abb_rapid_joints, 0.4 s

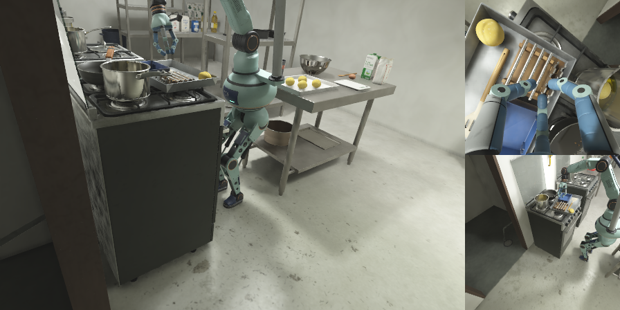R joints -2 20 84 24 71 -12, 503 118 1070, -5 39 -92, 100 10 -1, 23, tips 0 -20 147, 17 10 147, -17 10 147. Torso joints 246. Base. Camera 1078 1317 1314, -56 -67 -49, -80 60 10
MoveAbsJ [-2.2,19.9,83.6,24.3,71.2,-11.9], vmax, fine, tool0;
g_MoveTo 23.2;
Set_thumb [0.0,-19.8,146.6];
Set_index [16.9,9.7,146.9];
Set_middle [-16.9,9.7,146.9];
Set_torso [246.5];
Set_base [0.0,0.0,0.0];

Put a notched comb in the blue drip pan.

MoveAbsJ [-6.0,24.3,79.4,21.1,68.2,-8.8], vmax, fine, tool0;
g_MoveTo 24.7;
Set_thumb [0.0,-20.2,146.7];
Set_index [17.7,10.3,147.1];
Set_middle [-17.7,10.3,147.2];
